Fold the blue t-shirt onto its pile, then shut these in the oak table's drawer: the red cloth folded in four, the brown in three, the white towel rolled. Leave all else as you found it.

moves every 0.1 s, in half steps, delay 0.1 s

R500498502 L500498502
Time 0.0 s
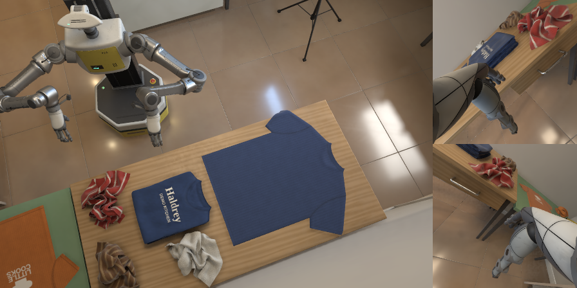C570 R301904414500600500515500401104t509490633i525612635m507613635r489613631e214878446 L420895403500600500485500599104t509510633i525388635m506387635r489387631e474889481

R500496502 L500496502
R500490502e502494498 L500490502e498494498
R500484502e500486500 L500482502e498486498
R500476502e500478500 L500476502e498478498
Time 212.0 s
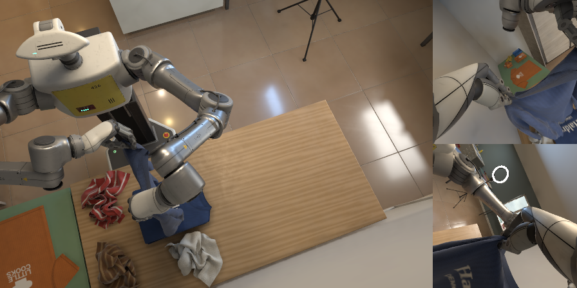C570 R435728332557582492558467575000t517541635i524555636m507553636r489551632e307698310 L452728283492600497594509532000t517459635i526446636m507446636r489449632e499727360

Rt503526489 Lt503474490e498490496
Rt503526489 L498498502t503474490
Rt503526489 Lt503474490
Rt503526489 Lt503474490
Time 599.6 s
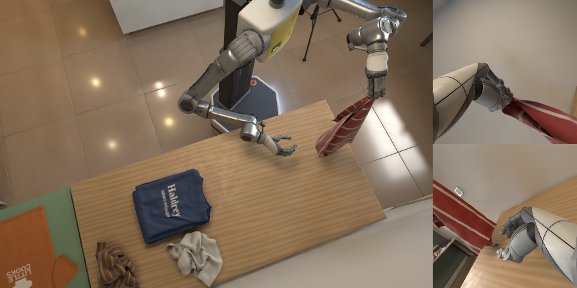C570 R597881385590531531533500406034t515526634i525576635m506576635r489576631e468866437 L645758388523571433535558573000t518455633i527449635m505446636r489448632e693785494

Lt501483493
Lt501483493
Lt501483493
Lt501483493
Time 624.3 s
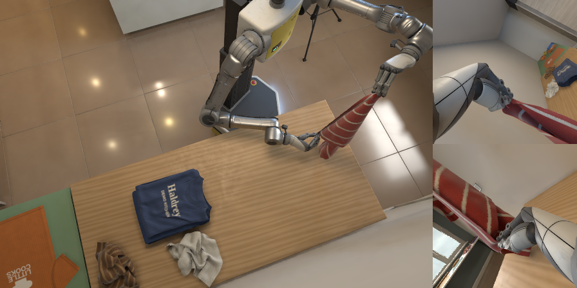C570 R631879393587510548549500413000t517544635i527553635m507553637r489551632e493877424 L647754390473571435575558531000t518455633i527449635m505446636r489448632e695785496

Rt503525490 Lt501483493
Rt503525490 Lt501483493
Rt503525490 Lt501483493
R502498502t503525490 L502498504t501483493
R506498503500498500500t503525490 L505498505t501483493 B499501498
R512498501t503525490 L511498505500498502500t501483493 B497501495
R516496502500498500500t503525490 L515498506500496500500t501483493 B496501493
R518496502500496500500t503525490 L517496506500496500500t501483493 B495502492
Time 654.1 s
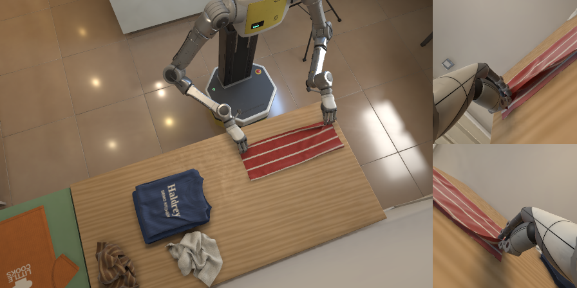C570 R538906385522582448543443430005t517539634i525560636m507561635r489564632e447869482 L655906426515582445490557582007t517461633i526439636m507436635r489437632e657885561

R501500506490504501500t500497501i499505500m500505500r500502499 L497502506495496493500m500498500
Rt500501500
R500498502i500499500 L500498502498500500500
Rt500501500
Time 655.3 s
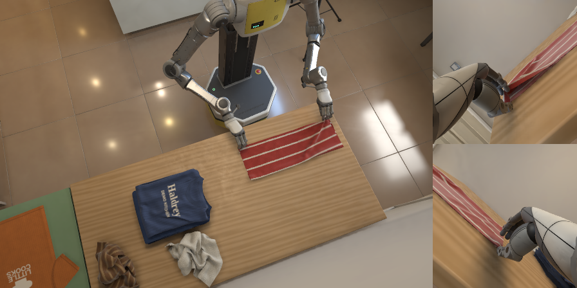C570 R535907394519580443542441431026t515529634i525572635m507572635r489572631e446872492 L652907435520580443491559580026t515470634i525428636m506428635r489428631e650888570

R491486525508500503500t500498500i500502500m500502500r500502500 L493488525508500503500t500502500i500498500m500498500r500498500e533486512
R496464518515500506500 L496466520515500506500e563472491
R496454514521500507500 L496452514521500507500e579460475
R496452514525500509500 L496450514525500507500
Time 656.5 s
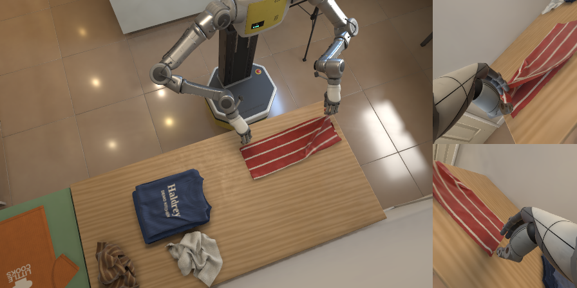C570 R538884395507599485560483421030t515528634i525574635m507574635r489574631e436829455 L650884434504599484498516599030t515472634i525426636m506426636r489426631e684861545

R517450476525488511500 L504452470527512507500
R517450474527488511500 L504450470525512507500
R514460482521490509500e533448458 L503460478519510506500
R509478495e517474480 L501480490
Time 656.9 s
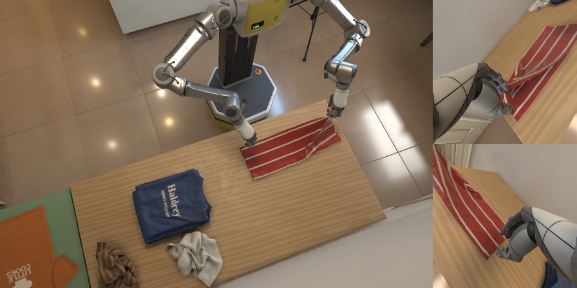C570 R541874390499600504568504427030t515528634i525574635m507574635r489574631e443814443 L650874428499600504508496600030t515472634i525426636m506426636r489426631e690847528

Re507500495
L497496506
hold
hold
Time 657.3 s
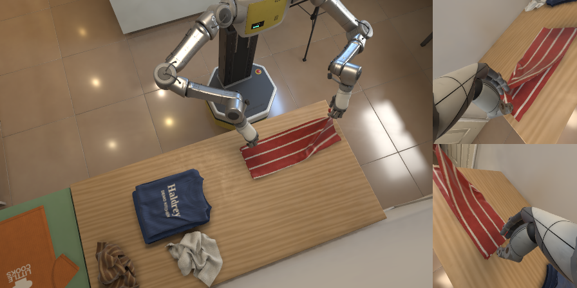C570 R542871389497600508569508428030t515528634i525574635m507574635r489574631e445810441 L650871427497600508510492599030t515472634i525426636m506426636r489426631e690844525

hold
L502498502500502500500
hold
L500498502500500500500
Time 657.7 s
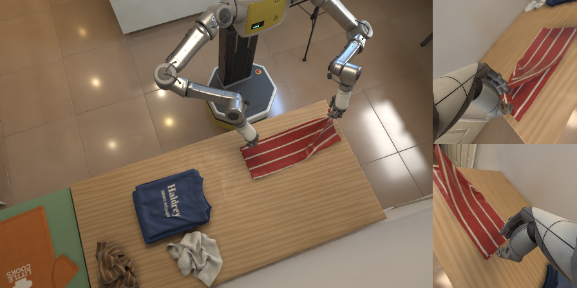C570 R542871389497600508569508428030t515528634i525574635m507574635r489574631e445811441 L650872427497600508511492599030t515472634i525426636m506426636r489426631e690844525

hold
hold
hold
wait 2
R530492520500492502500 L503502476500496498500
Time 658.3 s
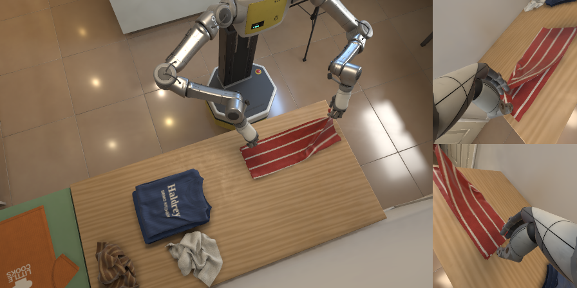C570 R542871389497600508569508428030t515528634i525574635m507574635r489574631e445811441 L650872426497600508511492599030t515472634i525426636m506426636r489426631e690844525

R562488538501486506500 L506504448500494498500
R574488541501484506500 L508506434500492498500
R574488541501484506500 L508506434498492496500
R571486543501484506500 L506504436498492496500
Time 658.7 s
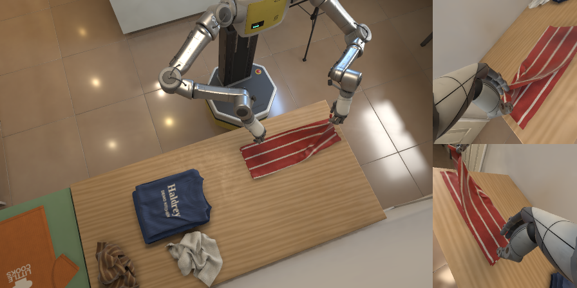C570 R552870395494599508575510434030t515528634i525574635m507574635r489574631e452813436 L651873417498600509507491599030t515472634i525426636m506426636r489426631e686843517

R569484545501486506500 L505504440498492496500
R558490537500488504500 L504506448
R547496528500490502500 L503510458
R542498521502492502500 L502510464
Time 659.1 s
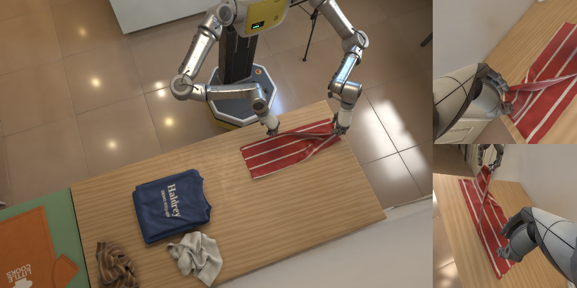C570 R566868403488599508581514443030t515528634i525574635m507574635r489574631e464816429 L652875404500600510502490600030t515472634i525426636m506426636r489426631e680841507

R542496521502492502500e543502481 L502512464
R542498523502492500500e542500483 L502512464
R542498523502492500500e544506485 L500512464
R542498523500492502500 L500510464
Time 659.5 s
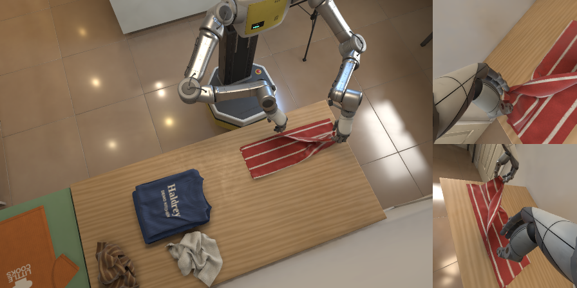C570 R577868408486599509584516449030t515528634i525574635m507574635r489574631e475817425 L653878394500600509502491600030t515472634i525426636m506426636r489426631e674839499

R538498521500492502500 L502510468
R523498513 L500506482
hold
hold
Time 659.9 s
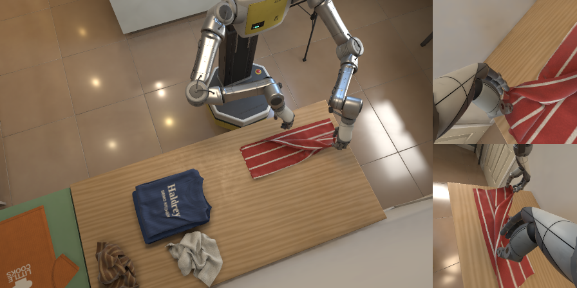C570 R583868411484598508586518452030t515528634i525574635m507574635r489574631e480818423 L653880388500600509502491600030t515472634i525426636m506426636r489426631e670838495

R500496504
hold
hold
R502500502
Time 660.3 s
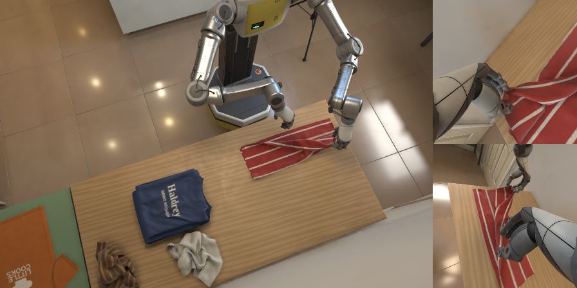C570 R583867411485598508586517452030t515528634i525574635m507574635r489574631e480818423 L653880388500600509502491600030t515472634i525426636m506426636r489426631e671838495

hold
hold
hold
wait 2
R465510490498510496500
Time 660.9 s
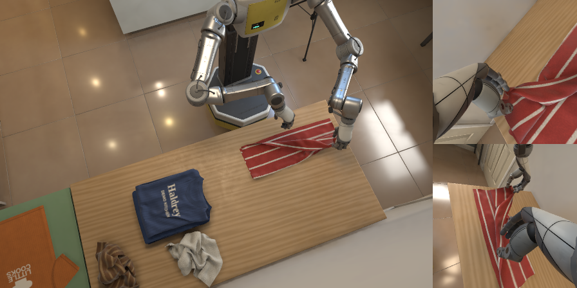C570 R583868411485598508586517452030t515528634i525574635m507574635r489574631e480818423 L653880388500600509502491600030t515472634i525426636m506426636r489426631e671838495

R432522476495522493500
R417526472493526491500
R417526472493526491500
R421526472493526491500
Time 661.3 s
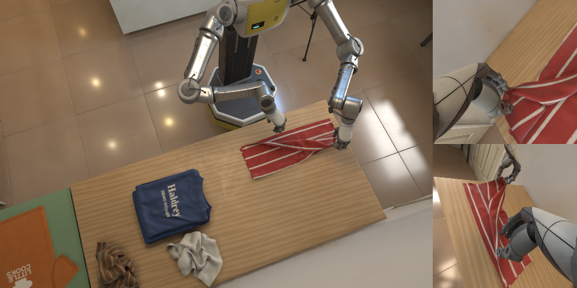C570 R572871407490599507580512441030t515528634i525574635m507574635r489574631e468821429 L653880388500600509502491600030t515472634i525426636m506426636r489426631e671838495

R424528475493526493500
R436534480493524493500 L502498502
R447544486491520493500
R453548488489520493500
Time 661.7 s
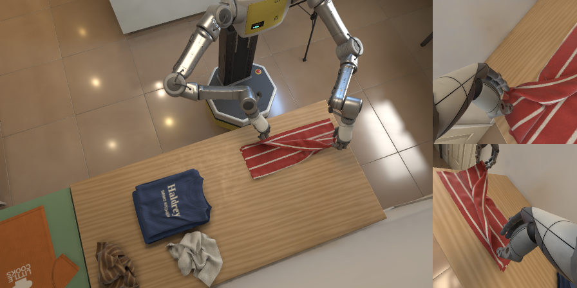C570 R556878401498600503568504427030t515528634i525574635m507574635r489574631e453824438 L653880388500600509502491600030t515472634i525426636m506426636r489426631e671838495

R453548488489520493500
R453548488491520493500e473532537
R457546491491518495500e478528534
R474528495494510497500e489522521
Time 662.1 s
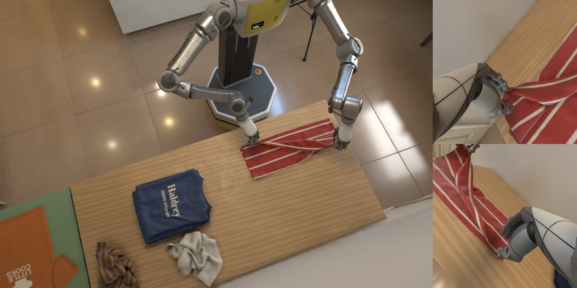C570 R545889397503600496556494417030t515528634i525574635m507574635r489574631e445831447 L653880388500600509502491600030t515472634i525426636m506426636r489426631e670838495

Re499512506
R500498502498502500500
R502498502
hold
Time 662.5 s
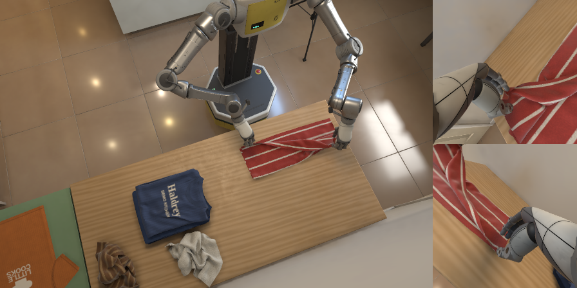C570 R542893396505600493551491415030t515528634i525574635m507574635r489574631e443834451 L653880388500600509502491600030t515472634i525426636m506426636r489426631e671838495

R502500502
R510510503492506497500
R520520502485512494500
R526526503483514492500
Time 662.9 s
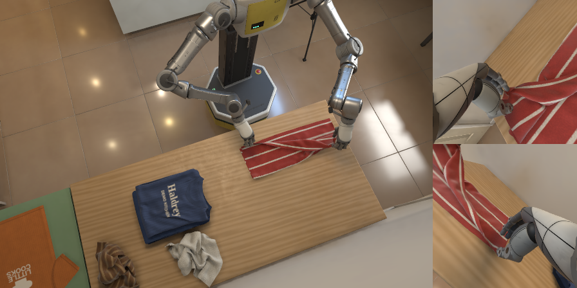C570 R543894396506599490550489414030t515528634i525574635m507574635r489574631e444837451 L653880388500600509502491600030t515472634i525426636m506426636r489426631e670838495

R526526505481514492500
R526526505481516492500
R524526503483514492500e533562526
R520526502489508495500e526542517
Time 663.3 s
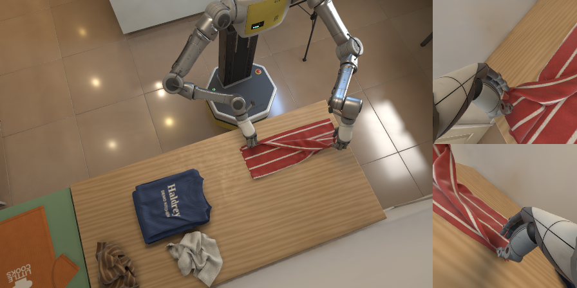C570 R548900395510597476538474411030t515528634i525574635m507574635r489574631e449852457 L653880388500600509502491600030t515472634i525426636m506426636r489426631e670838495

R514526502e521526509
R510528501e518520504
R510526501e516516502
R508514499
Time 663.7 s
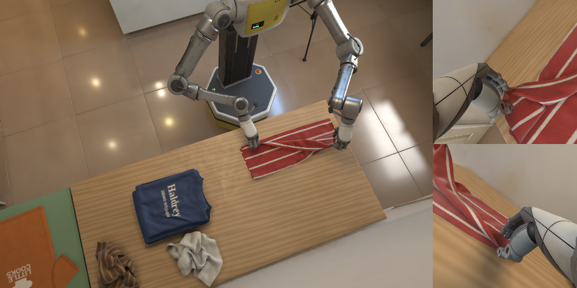C570 R552906395511595471535469411030t515528634i525574635m507574635r489574631e454859460 L653880388500600509502491600030t515472634i525426636m506426636r489426631e670838495

R504502497
R503498494
R503498494t500502500i500499500m500498500r500498500
R502498496t501505500i500495500m500495500r500495500
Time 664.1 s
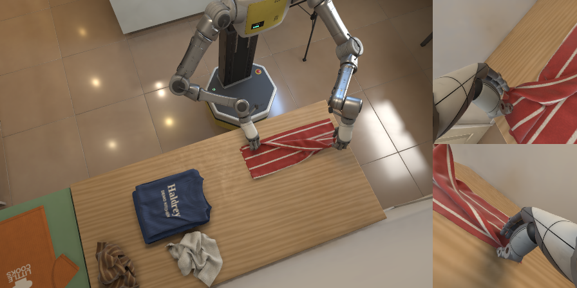C570 R553908394511595471535469411030t515528634i525574635m507574635r489574631e455860460 L653880388500600509502491600030t515472634i525426636m506426636r489426631e670838495

R502498498m500495500
R502498498t501504500i500495500m500495500r500495500
Rt501503500i500495500m500495500r500495500
R500500500t501503500i500495500m500495500r500495500
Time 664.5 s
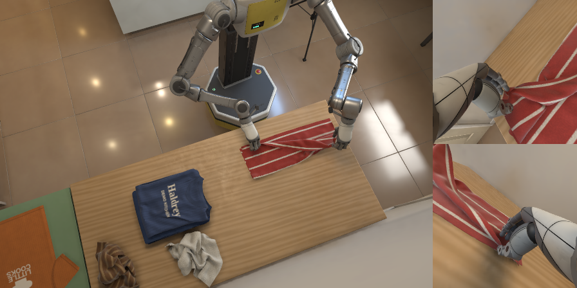C570 R553908392511595471535469411019t516533634i525568635m507568635r489568631e456860460 L653880388500600509502491600030t515472634i525426636m506426636r489426631e670838495

R502500498t501503500i500495500m500495500r500495500
R502500498t501504500i500495500m500495500r500495500
Ri500495500m500495500r500495500
R502498498t501504500i500495500m500494500r500495500
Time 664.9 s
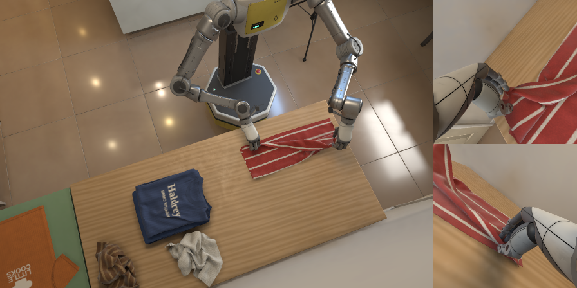C570 R553909392511595471535469411011t516536634i525563636m507562636r489563631e456860459 L653880388500600509502491600030t515472634i525426636m506426636r489426631e670838495

Rt501504501i500495500m500494500r500495500
R500498500i500494500m500494500r500495500
Rt501504500i500494499m500494499r500495500
R502488498t501506500i500494499r500495500
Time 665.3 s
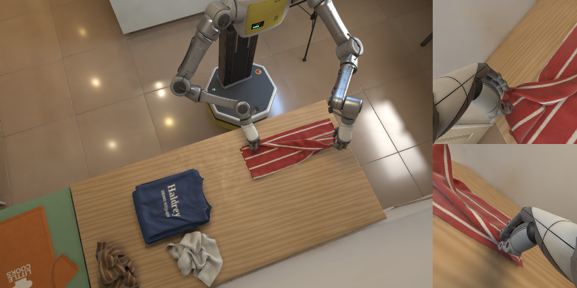C570 R554909391511595471535469411000t517540635i525557636m507556636r489557631e456860459 L653880388500600509502491600030t515472634i525426636m506426636r489426631e670838495

R502476496t501508499m500496499
R503472494t501508498
R503476494t502517494i497491497m499493497
R502484496t503525490i496486494m499490495
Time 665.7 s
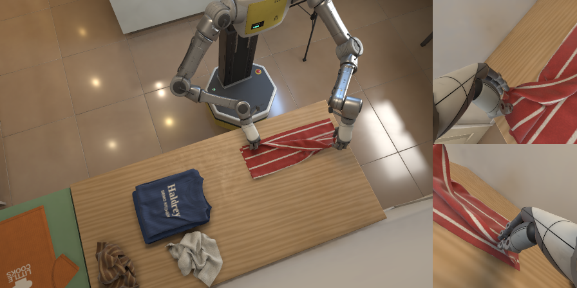C570 R554905390511595471535469411000t517540636i526555636m507555637r489552632e456859458 L653880388500600509502491600030t515472634i525426636m506426636r489426631e670838495

R502492500t503527489i496486494
Rt503526490
Rt503525490m498490495
Rt503525490
Rt503525490
R503486494t503525490 L503492504
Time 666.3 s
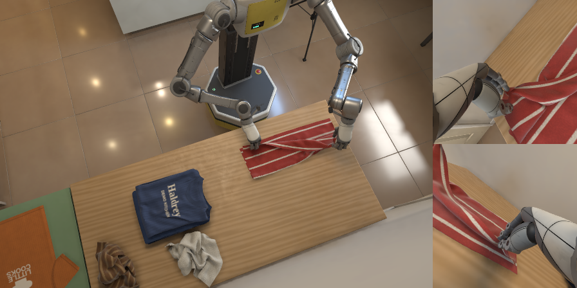C570 R554903389511595471535469411000t517542635i525553635m507554637r489552631e456858457 L653880388500600509502491600030t515472634i525426636m506426636r489426631e670838495

R509460477504500500500t503525490e510470465 L511478505496496500500
R514440463506498503500t503525490 L517466506494494499500
R515432459505498505500t503525490 L521464507494494499500
R515432459506498503500t503525490 L519466506494494501500
